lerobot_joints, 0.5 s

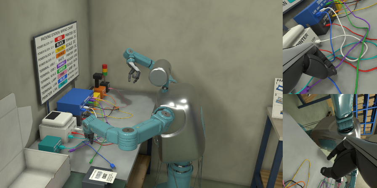R joints 124 71 -80 89 151 -115 -126, 427 -326 215, 20 54 -82, -94 35 0, 15, tips 15 26 124, 15 68 125, 6 44 74. L joints 125 69 -111 107 110 -48 -10, 536 262 31, -12 -13 -98, -73 68 0, 0, tips 15 -40 125, 17 -50 125, 7 -45 63. Torso joints 142. Base. Camera -2 1637 974, 16 -90 -40, -98 -19 4
{"right_j1.pos": 124.2, "right_j2.pos": 70.5, "right_j3.pos": -80.3, "right_j4.pos": 89.0, "right_j5.pos": 150.6, "right_j6.pos": -114.9, "right_j7.pos": -126.1, "right_grip.pos": 15, "right_thumb_x.pos": 15.4, "right_thumb_y.pos": 25.9, "right_thumb_z.pos": 124.0, "right_index_x.pos": 15.3, "right_index_y.pos": 67.6, "right_index_z.pos": 125.4, "right_middle_x.pos": 6.5, "right_middle_y.pos": 43.8, "right_middle_z.pos": 73.8, "left_j1.pos": 125.2, "left_j2.pos": 69.1, "left_j3.pos": -111.4, "left_j4.pos": 107.5, "left_j5.pos": 110.4, "left_j6.pos": -48.4, "left_j7.pos": -9.6, "left_grip.pos": 0, "left_thumb_x.pos": 15.1, "left_thumb_y.pos": -39.7, "left_thumb_z.pos": 124.7, "left_index_x.pos": 16.9, "left_index_y.pos": -50.0, "left_index_z.pos": 125.2, "left_middle_x.pos": 6.5, "left_middle_y.pos": -44.9, "left_middle_z.pos": 62.9, "t1.pos": 141.6, "forward.pos": 0.0, "left.pos": 0.0, "turn_left.pos": 0.0}

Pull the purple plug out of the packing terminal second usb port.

{"right_j1.pos": 124.2, "right_j2.pos": 70.5, "right_j3.pos": -80.3, "right_j4.pos": 89.0, "right_j5.pos": 150.6, "right_j6.pos": -115.0, "right_j7.pos": -126.1, "right_grip.pos": 16, "right_thumb_x.pos": 15.4, "right_thumb_y.pos": 26.0, "right_thumb_z.pos": 124.0, "right_index_x.pos": 15.1, "right_index_y.pos": 67.0, "right_index_z.pos": 125.0, "right_middle_x.pos": 6.5, "right_middle_y.pos": 43.8, "right_middle_z.pos": 74.0, "left_j1.pos": 127.1, "left_j2.pos": 74.0, "left_j3.pos": -110.9, "left_j4.pos": 115.8, "left_j5.pos": 106.6, "left_j6.pos": -49.8, "left_j7.pos": -4.0, "left_grip.pos": 0, "left_thumb_x.pos": 16.2, "left_thumb_y.pos": -54.5, "left_thumb_z.pos": 119.3, "left_index_x.pos": 19.1, "left_index_y.pos": -35.8, "left_index_z.pos": 119.2, "left_middle_x.pos": 6.6, "left_middle_y.pos": -44.9, "left_middle_z.pos": 62.8, "t1.pos": 141.7, "forward.pos": 0.0, "left.pos": -0.2, "turn_left.pos": 0.0}
